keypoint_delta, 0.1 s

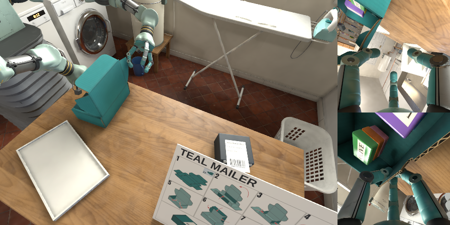R -319 596 581, 38 86 33, -91 27 32, 0, tips 0 -11 147, 4 4 147, -6 3 146. L -103 491 604, -13 41 -90, 59 76 26, 64, tips 0 40 147, 34 -20 146, -35 -20 147. Base. Camera 1466, 4 81 58, 100 -5 0

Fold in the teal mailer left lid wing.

R501505501530491487469509509t500526482i469480469m529484474 L475502504507502500500496497t500501500i501500500m500500500 B500500500
